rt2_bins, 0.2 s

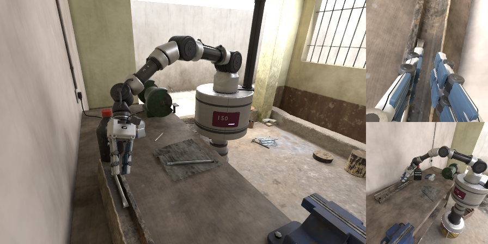R 655 -414 1003, 66 12 -74, 51 -79 33, 19. Camera 1143 -194 1392, -91 -4 -41, -5 100 2

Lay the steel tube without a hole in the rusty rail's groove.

0 127 129 128 128 128 128 214
